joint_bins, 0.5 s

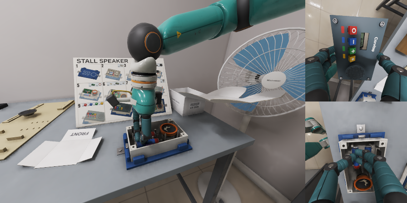R joints 80 73 -84 127 -100 68 -80, 355 -213 50, 3 6 -100, 89 -46 0, 0, tips 0 -7 145, 12 5 147, -12 5 147. L joints 91 87 -84 132 -85 76 55, 335 269 136, 0 1 -100, 99 -17 0, 97, tips 0 59 145, 12 -56 147, -12 -56 147. Torso joints 481. Base. Head -46 22. Camera 173 -67 253, 64 -67 -37, -72 -69 0

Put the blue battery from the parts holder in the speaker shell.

122 124 125 124 120 124 129 0 128 130 127 128 127 127 128 127 127 128 128 128 128 128 128 128 166 128 128 128 128 128 128 128 128 128 128 128 128 128 128 128
